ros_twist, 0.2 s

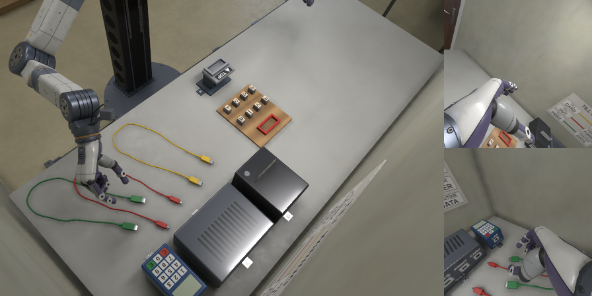R 583 -574 134, 64 23 -74, 35 -94 0, 26, tips 15 18 124, 15 76 126, 6 44 75, -10 40 66, -21 39 60. L 559 67 378, 65 -69 -30, -72 -70 5, 96, tips 15 12 123, 21 -106 124, 4 -106 125, -13 -107 122, -28 -104 102. Camera 931 -726 978, -26 44 -86, 73 67 13

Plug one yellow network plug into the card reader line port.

right_twist: {linear: {x: 0.024, y: 0.090, z: -0.023}, angular: {x: 0.00, y: 0.03, z: 0.00}}
right_gripper: {position: 0.026}
right_thumb: {thumb_x: 0.000, thumb_y: 0.000, thumb_z: 0.000}
right_index: {index_x: 0.000, index_y: 0.000, index_z: 0.000}
right_middle: {middle_x: 0.000, middle_y: 0.000, middle_z: 0.000}
right_ring: {ring_x: 0.000, ring_y: 0.000, ring_z: 0.000}
right_little: {little_x: 0.000, little_y: 0.000, little_z: 0.000}
left_twist: {linear: {x: 0.000, y: 0.000, z: 0.000}, angular: {x: 0.00, y: 0.00, z: 0.00}}
left_gripper: {position: 0.096}
left_thumb: {thumb_x: 0.000, thumb_y: 0.000, thumb_z: 0.000}
left_index: {index_x: 0.000, index_y: 0.000, index_z: 0.000}
left_middle: {middle_x: 0.000, middle_y: 0.000, middle_z: 0.000}
left_ring: {ring_x: 0.000, ring_y: 0.000, ring_z: 0.000}
left_little: {little_x: 0.000, little_y: 0.000, little_z: 0.000}
